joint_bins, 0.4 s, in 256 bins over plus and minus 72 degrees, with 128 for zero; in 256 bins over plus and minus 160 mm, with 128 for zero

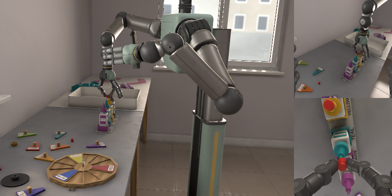R joints 110 53 -127 127 -66 -3 -1, 405 -267 192, -1 0 -100, -94 33 0, 8, tips 0 -15 144, 23 79 145, 0 11 146, -23 79 145. L joints -16 47 47 136 -69 38 158, 378 225 462, 33 -93 -16, -94 -34 4, 126, tips 0 76 145, 23 -74 147, 0 -74 147, -23 -74 147. Torso joints 845. Base. Camera 518 1470 585, -19 -95 -23, -98 19 4

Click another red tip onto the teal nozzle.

128 128 128 128 128 127 128 0 128 128 128 128 128 128 128 128 128 128 128 128 128 128 128 128 128 128 128 255 128 128 128 128 128 128 128 128 128 128 128 128 128 128 128 128
